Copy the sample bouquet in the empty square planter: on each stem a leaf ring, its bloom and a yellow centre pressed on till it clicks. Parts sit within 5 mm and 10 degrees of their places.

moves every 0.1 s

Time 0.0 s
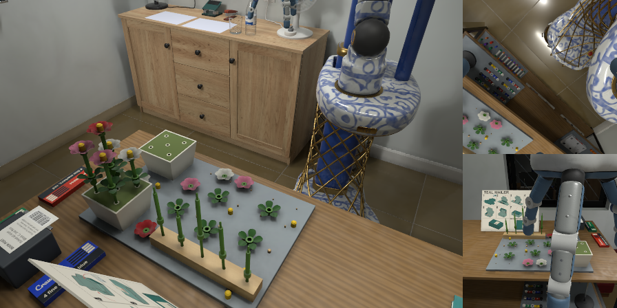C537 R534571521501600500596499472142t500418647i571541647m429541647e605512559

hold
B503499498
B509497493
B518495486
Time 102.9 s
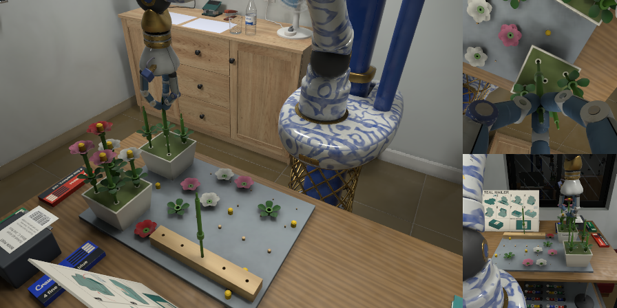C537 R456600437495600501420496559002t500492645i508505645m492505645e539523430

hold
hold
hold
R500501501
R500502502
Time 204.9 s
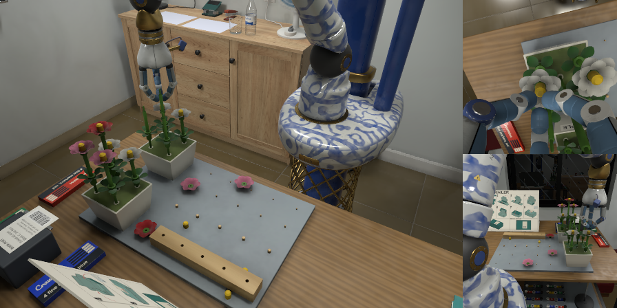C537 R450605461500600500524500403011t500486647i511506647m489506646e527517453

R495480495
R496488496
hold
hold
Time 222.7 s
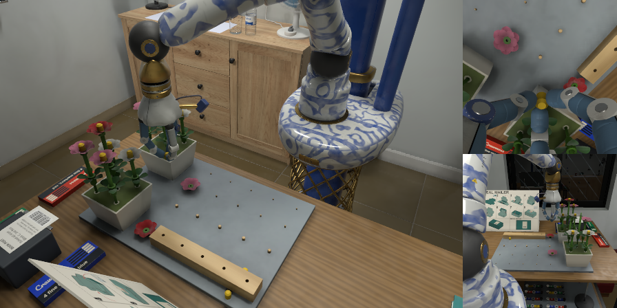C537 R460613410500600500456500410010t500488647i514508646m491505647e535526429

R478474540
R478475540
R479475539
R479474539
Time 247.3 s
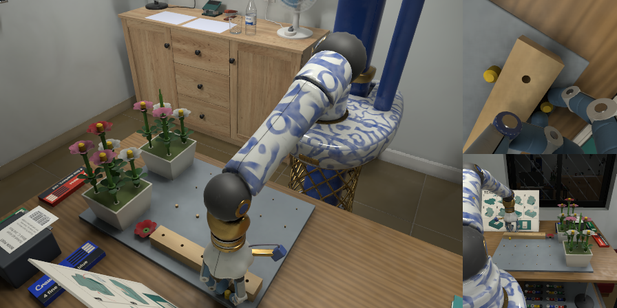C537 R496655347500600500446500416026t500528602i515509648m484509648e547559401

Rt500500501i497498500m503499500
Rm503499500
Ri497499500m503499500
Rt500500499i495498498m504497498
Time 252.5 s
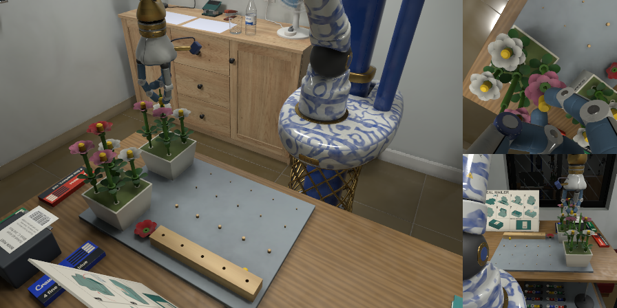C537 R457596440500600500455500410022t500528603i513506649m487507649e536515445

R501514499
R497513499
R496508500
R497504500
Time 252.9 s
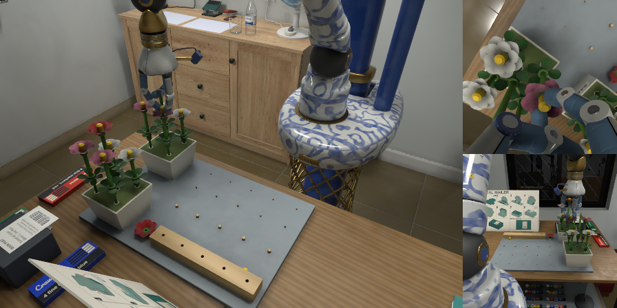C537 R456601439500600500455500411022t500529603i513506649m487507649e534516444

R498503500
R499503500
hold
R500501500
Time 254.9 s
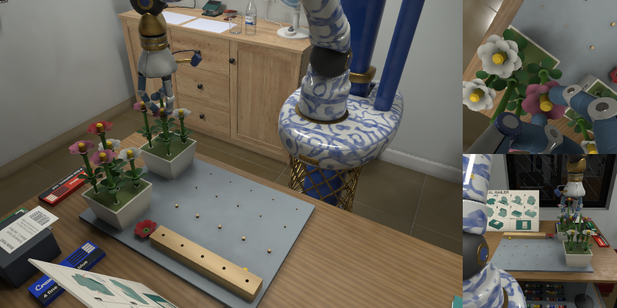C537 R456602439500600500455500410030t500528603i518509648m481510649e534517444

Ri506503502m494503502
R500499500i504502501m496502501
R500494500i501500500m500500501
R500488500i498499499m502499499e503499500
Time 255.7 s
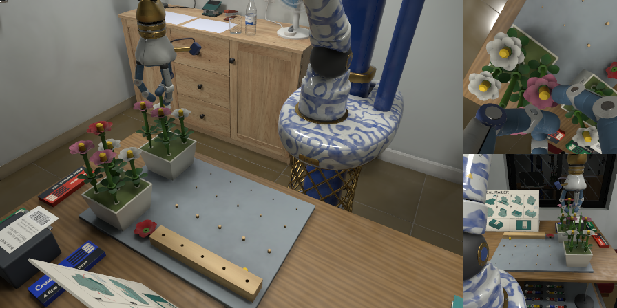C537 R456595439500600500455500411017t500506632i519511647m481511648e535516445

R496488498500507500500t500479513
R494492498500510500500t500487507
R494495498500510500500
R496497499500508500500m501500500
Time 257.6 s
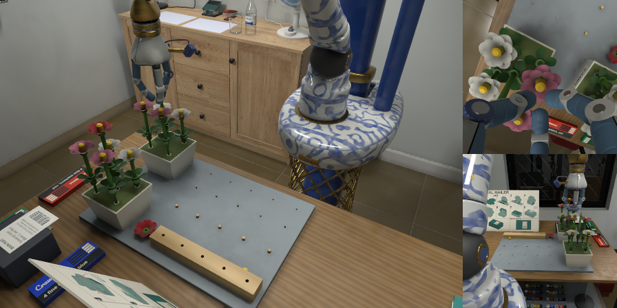C537 R453596438500600500441500419010t500488647i512507647m489506647e533518443

R501515500t500502500i497499500m501499499
R501511500t500505498i494496497m507496496
R501508500t500501500i498499500m501499500
R501507500
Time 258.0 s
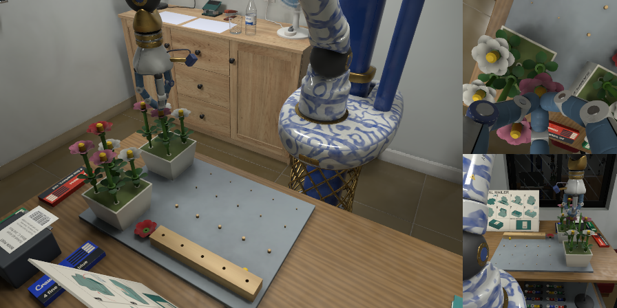C537 R454601438500600500441500419002t500491646i508505646m493504646e533518442

R500508500
R500509500
R500509500
R500510500
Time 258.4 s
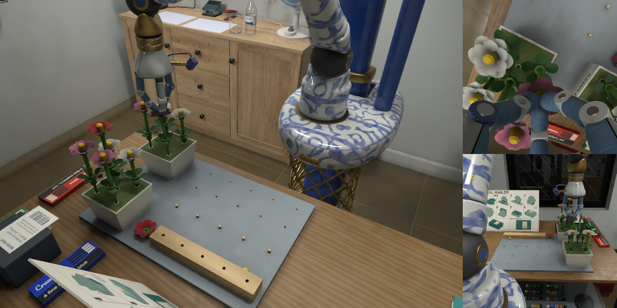C537 R454602438499600500441500419003t500491646i508505646m492505647e532519442

R500510500
hold
hold
R500504500e499503496
R500499500t500499501
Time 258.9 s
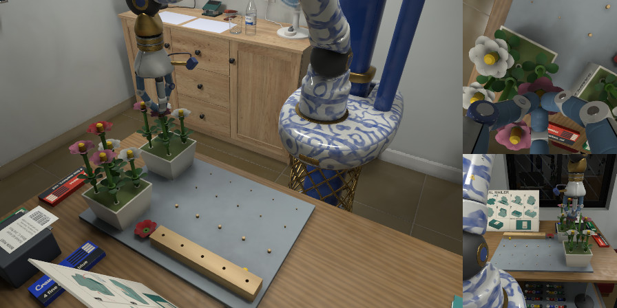C537 R454602438500600500441500419003t500491646i508505646m491505647e532519441

R501499499i501499501
R503499500
R503499500m501500499
R503499500
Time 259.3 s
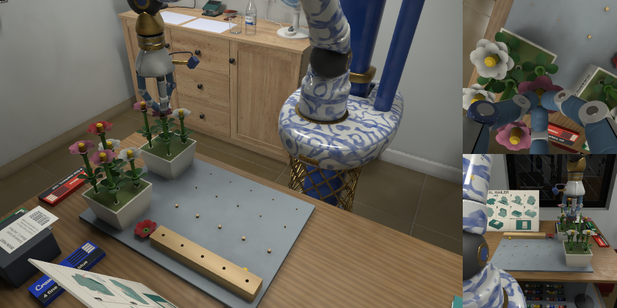C537 R455602438500600500441500419004t500490647i509505647m492505647e533518441

hold
Ri499500500
R500499500t500501499
hold
R500499500
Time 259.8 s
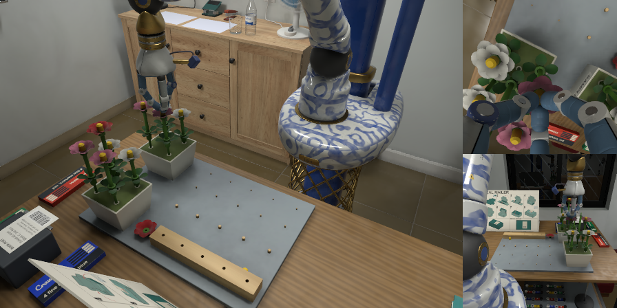C537 R455601438500600500441500419002t500491646i508505647m492505646e534518442

R500498500
R500498500
R500498500
hold
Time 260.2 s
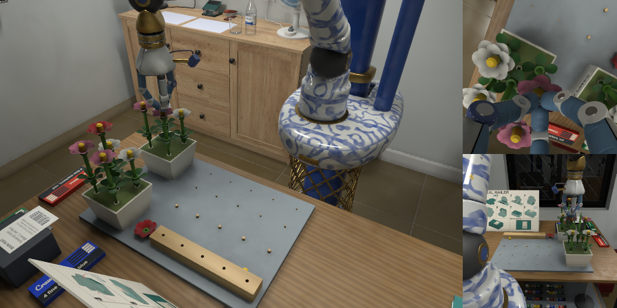C537 R455601438500600500441500419002t500491646i508505647m492505646e534518442

hold
hold
R500489500t500494500i505503499m495503500
R499478500t500491500i507504499m492504500
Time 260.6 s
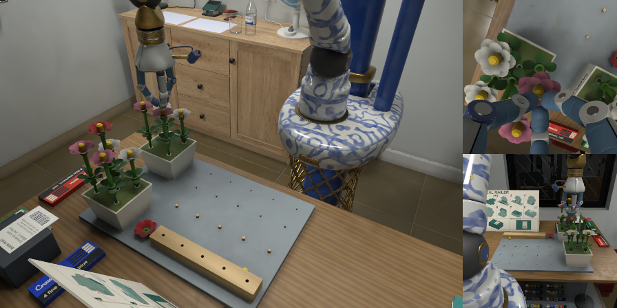C537 R455597438500600500441500419007t500488646i510506646m490506646e534517442

R496477501i507504500
R493481501
R494489500
hold
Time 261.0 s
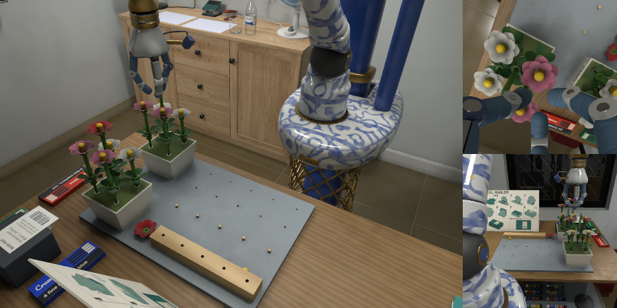C537 R453590438500600500441500419019t500482646i515509647m485509646e534517444

hold
hold
R500500495500505500500t500497500i503502500m497502500
R500500489500509500500t500491500i508505500m492505500
R499501483500513500500t500486500i512507500m488507500
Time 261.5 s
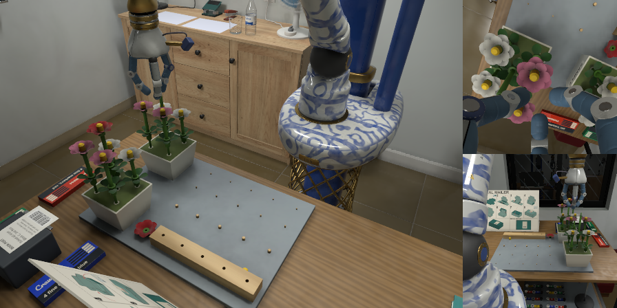C537 R453590436500600500436500423026t500478646i518510647m482510646e533518442

R499502479500516500500t500484500i515509500m485509500
R499501477499518500500t500483500i516509500m484509500
R500501477499518500500
R499501478500518500500e499510485
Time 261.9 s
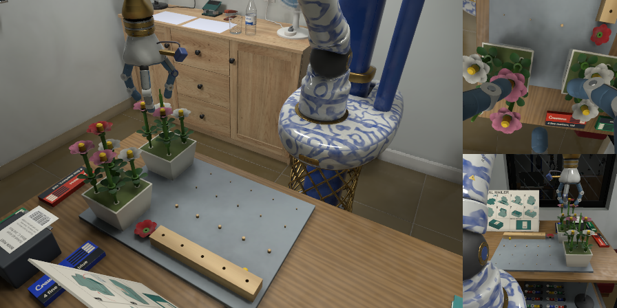C537 R453591426500600500418500443066t500459646i535520647m465520646e533521437

R499502478500518500500e499511484
R499502477500517500500
R499501477499517500500
R499501477499517500500
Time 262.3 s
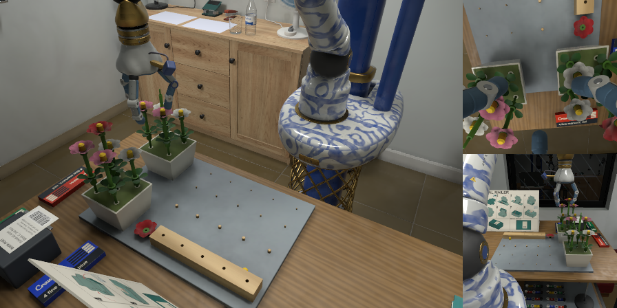C537 R452592416501600500406501467071t500457646i538522647m462521646e531526431

R499501478500518501500
R499501478500518501500
R500501477499517500500
R499502477499518500500
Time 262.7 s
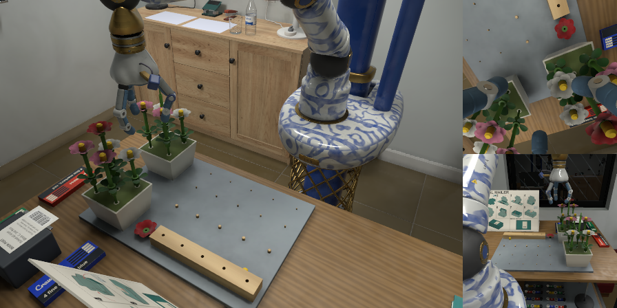C537 R451592406500600500400500494071t500457646i538522647m462521646e530531426

R499502478500518500500
R499503478500517500500
R499504478499517500500
R499507478499518501500
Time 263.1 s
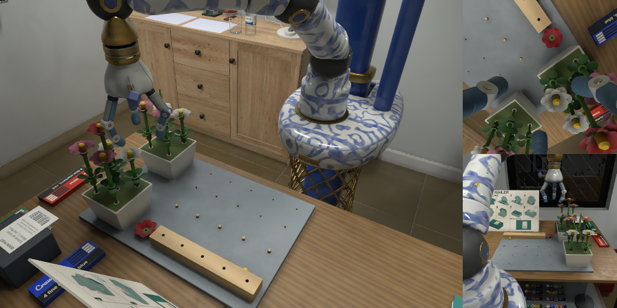C537 R451593396501600501402500521071t500457646i538522647m462521646e527537422

R499512478499518500500
R499520478500517500500
R499529479500516500500
R500539485499511501500e502519485
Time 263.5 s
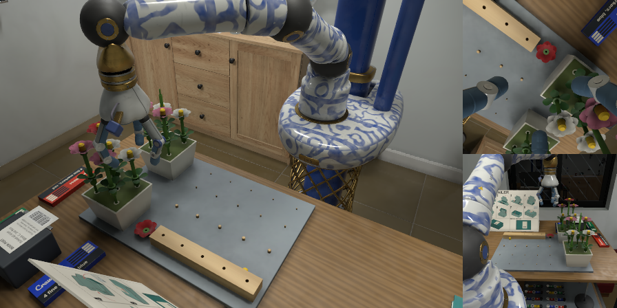C537 R450600387501600501410500544071t500457646i538522647m462521646e524545418

R500546493499506501500
R500549498
R500548500
R500538501
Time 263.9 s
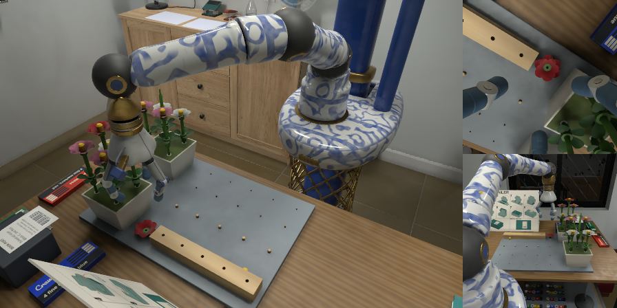C537 R450624384500600500414500552071t500457646i538522647m462521646e526552413

R500526500
R500513500
R500504500
hold
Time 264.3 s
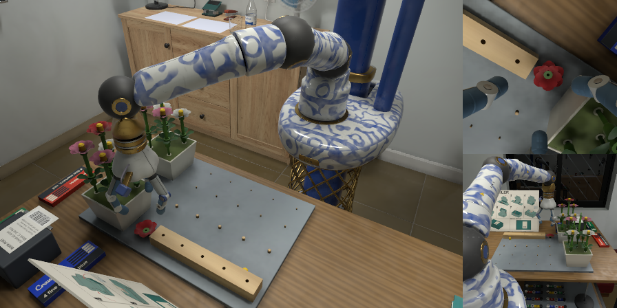C537 R450631384500600500414500551071t500457646i538522647m462521646e526554412

hold
Rt500513501
Rt500510503
Rt500520497
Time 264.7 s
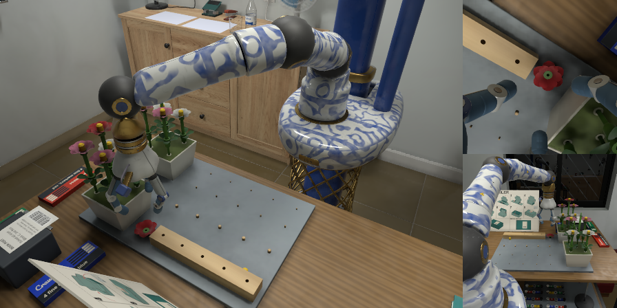C537 R450631384500600500414500551064t500466648i538522647m462521646e526554412

Rt500526489
Rt500526488
Rt500522487
Rt500518489
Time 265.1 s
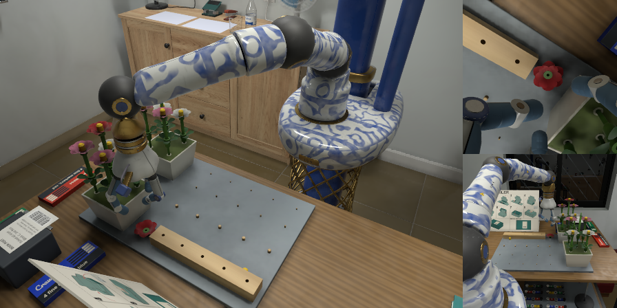C537 R450631384500600500414500551043t500498634i538522647m462521646e526554412

Rt500516489
Rt500514490
Rt500513490
Rt500512486
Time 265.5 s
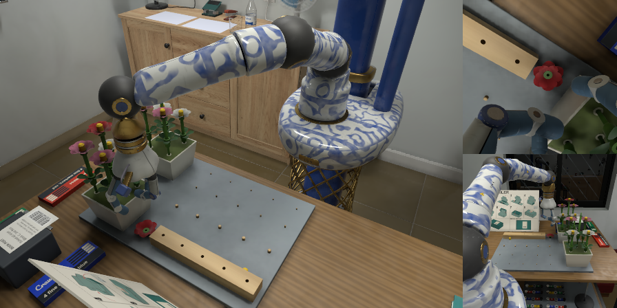C537 R450631384500600500414500551053t500516621i538522647m462521646e526554412

Rt500513482
R500501500t500510486
R500508500t500506490
R500516500t500501495
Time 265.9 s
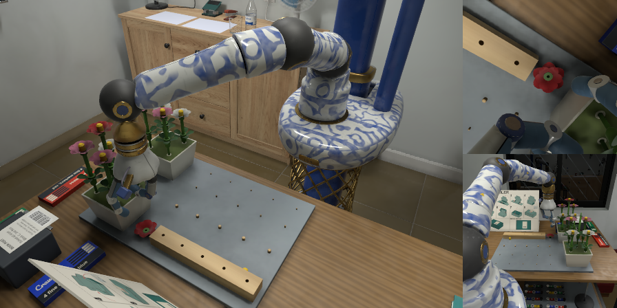C537 R450633384500600500414500551060t500528604i538522647m462521646e526555411

R500524500
R500528500500501500500t500499498
R500525500t500499497e499514495
R500517500t500500496
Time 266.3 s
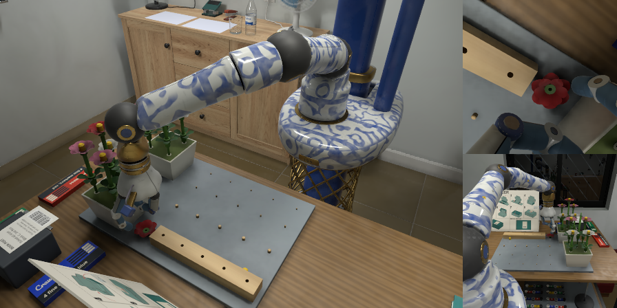C537 R450644384500600500415500552060t500527600i538522647m462521646e525560410

R501509501
Rt500500499
R500500500
Rt500500501
R500501500t500500499
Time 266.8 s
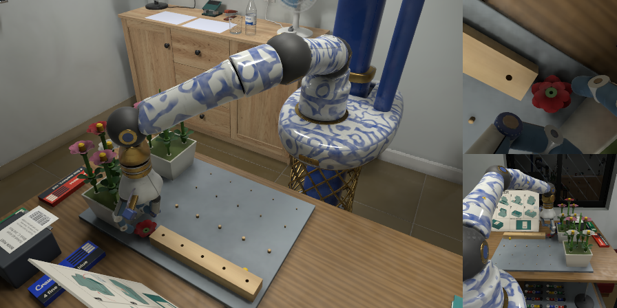C537 R450646384500600500415500552060t500527598i538522647m462521646e525561409

R500508500t500500499
R500516500t500500499
R500518500t500500501
R500515500t500500502
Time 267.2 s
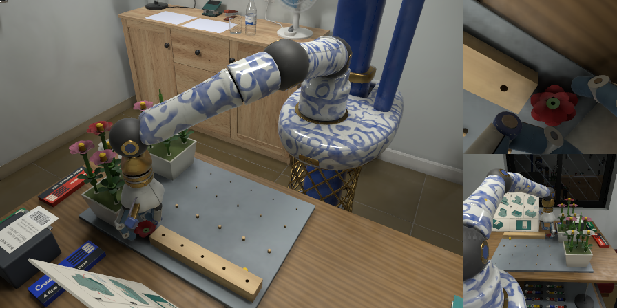C537 R450652384500600500415500552060t500527597i538522647m462521646e524564409

R500508500
R500503501t500501502
Rt500501503
Rt500501503
Ri496498500m504498500
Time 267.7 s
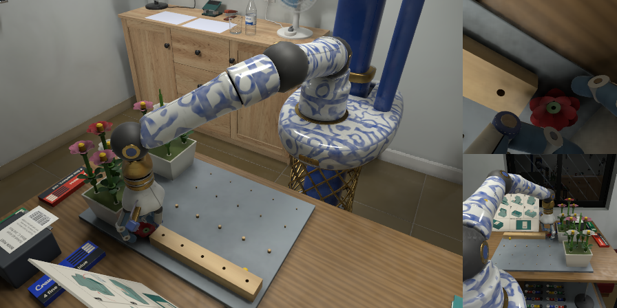C537 R450654384500600500415500552061t500528601i538522647m462521646e524565409

Ri497498501m503499501
hold
Ri497498501m502499501
Rt500500499i496498500m503498501
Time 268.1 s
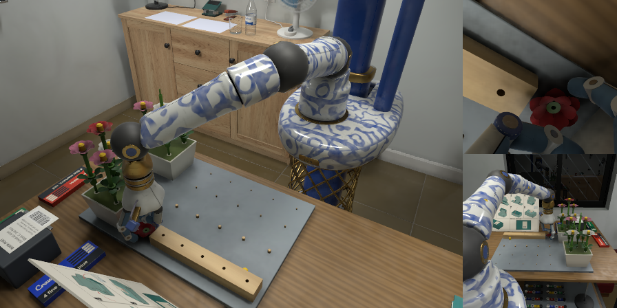C537 R450654384500600500415500552055t500528602i534519648m466520647e524565409

Ri496498500m503498501
Rt500500501i496498499m504498500
Rt500500501i496498500m504497500
Ri496498500m505497500
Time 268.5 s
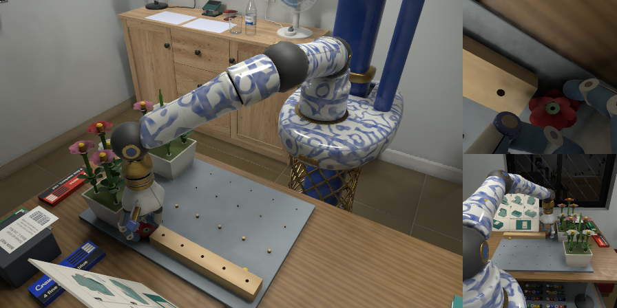C537 R450654384500600500415500552050t500528603i530517647m469517648e524565409

hold
Rt500500499i496498500m505498499
Ri495498500
hold
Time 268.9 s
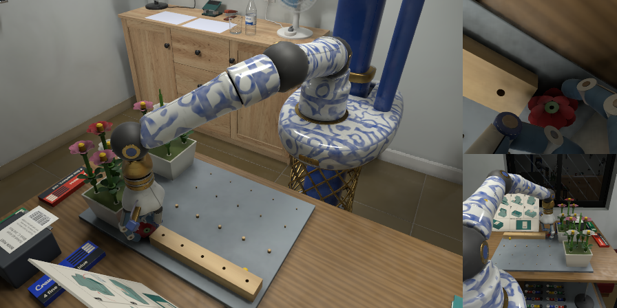C537 R450654384500600500415500552048t500528602i530516648m470516648e524565409

Rt500500501i495499499m504500499
R500497500
R500487500
R503476501
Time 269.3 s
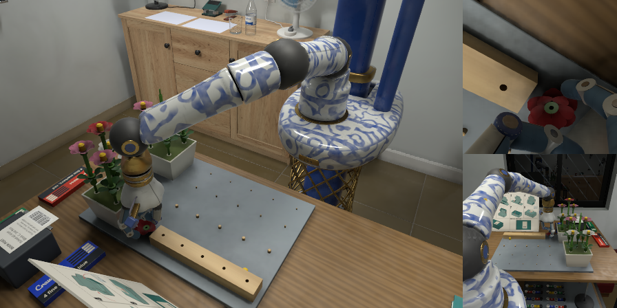C537 R450650384500600500415500552048t500528603i529516648m470516648e524564409

R510469506
R518469510e522472499
R526480515e528473497
R531492518e529475498
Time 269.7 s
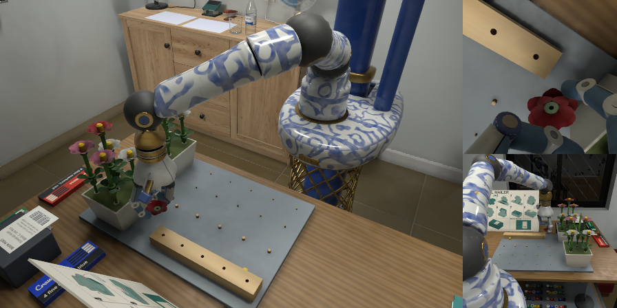C537 R460640389500600499415500552048t500529603i529516648m470516648e533552409

R531500517e526480500
R527505515e521486500
R521513513e514494498
R516520509
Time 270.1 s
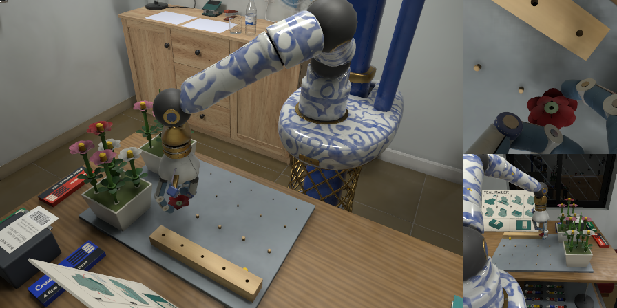C537 R470644396500600500415500552048t500528603i529516648m470516648e542545409

R509524505
R503523502
R500518501
R500513500
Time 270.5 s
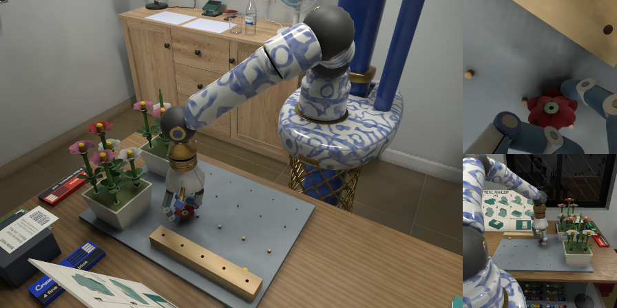C537 R472653396500600500415500552048t500529603i529516648m470516648e542549407

R500506500
hold
hold
hold
R500500500i504503500m495503500
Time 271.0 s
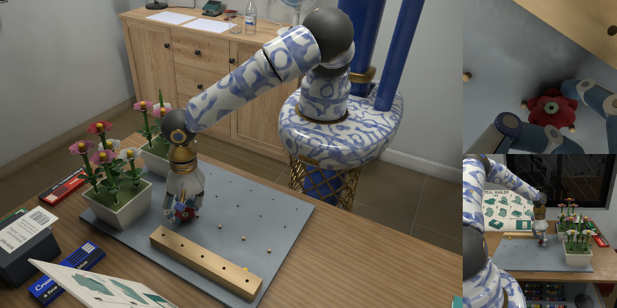C537 R472654396500600500415500552048t500529603i529516648m470516648e541549407

hold
Ri505503501m495503501
Ri504502500m496503500
Ri502502499m497502499
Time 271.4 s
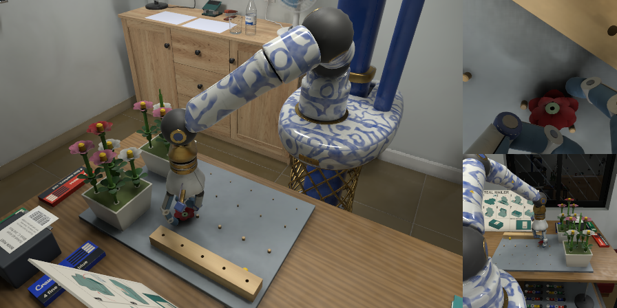C537 R472654396500600500415500552056t500528603i534519649m464520648e541550407

Rt500500499i502502499m498502499
Ri502502499m499501499
Ri503502499
Ri502501499
Rt500500501
hold
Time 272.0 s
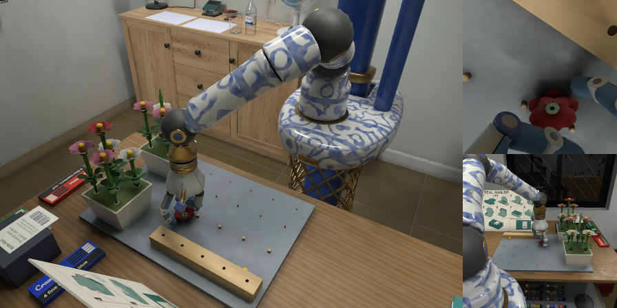C537 R472654396500600500415500552060t500528602i537521647m463521647e541550407

hold
R500491500t500500499
R500483500
R500481500
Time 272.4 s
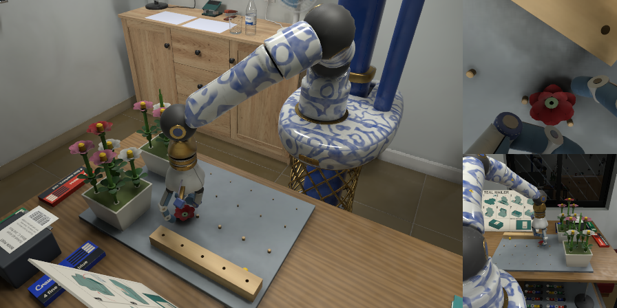C537 R472650396500600500415500552060t500529602i537521647m463521647e542547407

R500484500t500500501
R500491499t500500501
R500497500
hold
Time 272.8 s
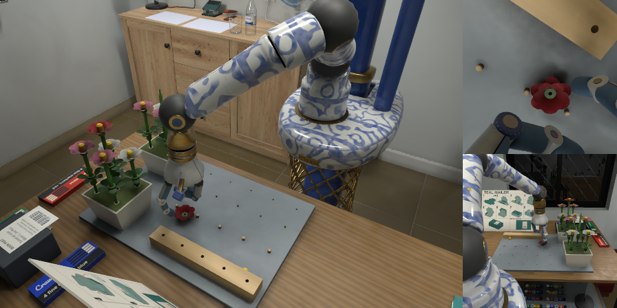C537 R472646396500600500415500552060t500528603i537521647m463521647e543545408

Rt500500499
Rt500489517i487493500m513493500
Rt500455540i492495500m508496500
Rt500439540i499499500m501500500
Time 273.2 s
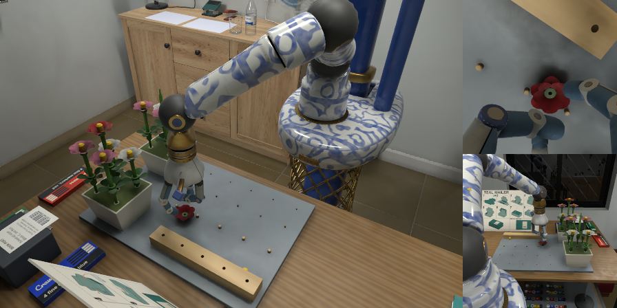C537 R472646396500600500415500552032t500503632i530517647m470517647e543545408

Rt500444525i509505500m491505500
Rt500461508i513508500m487508500
Rt500477502i515509500m485509500
Rt500478500i516510500m484509500
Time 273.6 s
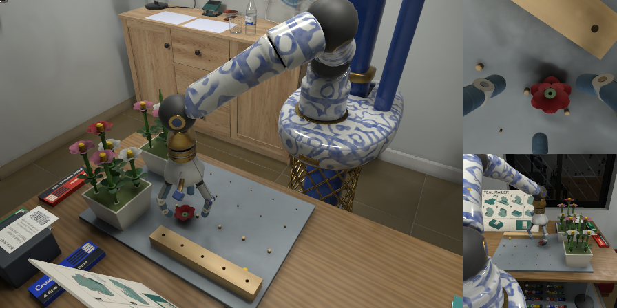C537 R472646396500600500415500552079t500454647i542524647m458524647e543545408

Rt500479499i516510499m484509499
Rt500480499i516509499m484509499
Rt500481500i516509500m487508500
Rt500486501m485508500
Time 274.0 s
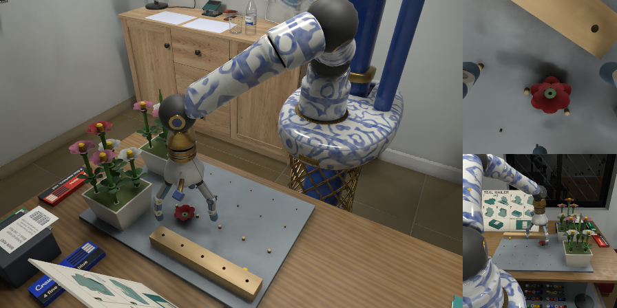C537 R472646396500600500415500552133t500425647i565537647m437537647e543545408

Rt500492500i507504500
R499500500500502500500t500512501i492495500m508495500
R499500501500506500500t500518499m510495500
R498500502500510500500t500513499i491495499m508495499
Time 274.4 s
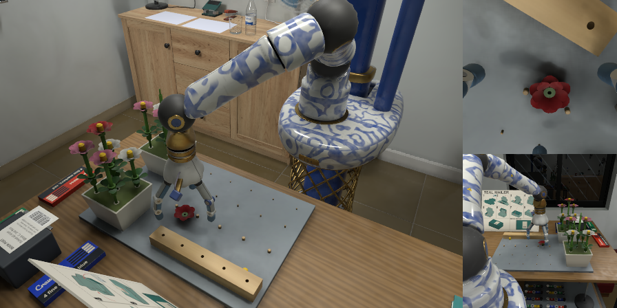C537 R471646397500600500418500558119t500435648i559534647m440535648e543546408

R497499502500514500500t500505498i492495499m506497498e501506496
R496499502500516500500t500502499i491495499m509495499
R496500502500517500500t500503500i490494500m510494500
R496500503500517500500t500505500i489494500m511494500
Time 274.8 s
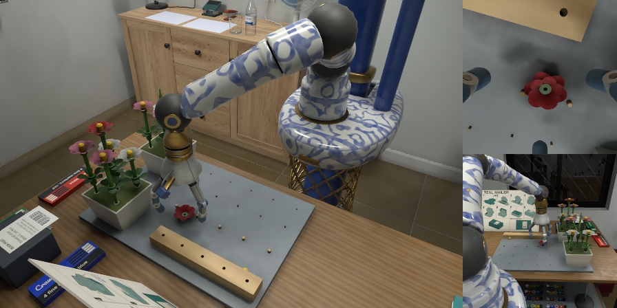C537 R470646398500600500435500576101t500439647i549528646m449529646e543548407

R496500502500516500500t500507500i489494500m511494500
R497500502500514500500t500508500i490494500m511494500
R498500502500511500500t500508500i496497500m509495500
R499500501500507500500t500507500i496498500m504497500
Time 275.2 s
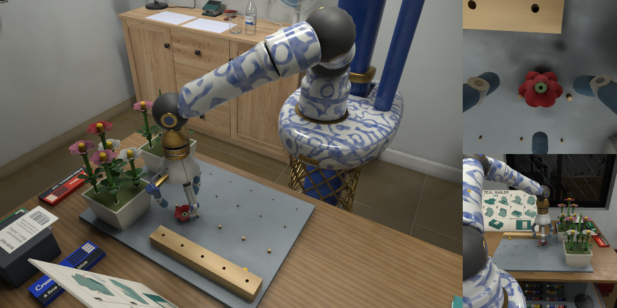C537 R469646398500600500451500587078t500449647i539522646m461523646e542549406

Rt500507500m503498500
hold
R500499500t500505500
Rt500502500i497498500m503498500
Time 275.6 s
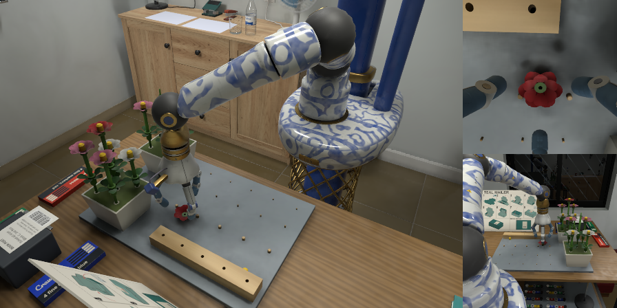C537 R468646398500600500452500588071t500456647i537522646m463521647e542549406

Rt500505499i492495499m508495499
R500501500t500504500i498498500m502499500
R500505500t500505500i496498500m504498500
R500509501t500504501i497498501m504498501
